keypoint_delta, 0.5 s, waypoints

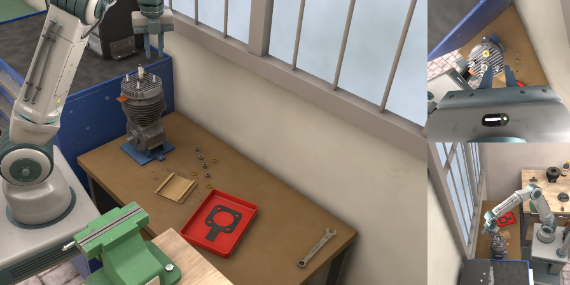R -163 606 1201, -1 100 0, 97 1 22, 26. Base. Camera 943, 1 61 79, 100 -2 0

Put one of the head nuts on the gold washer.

R592553472506501486493500516 B500500500
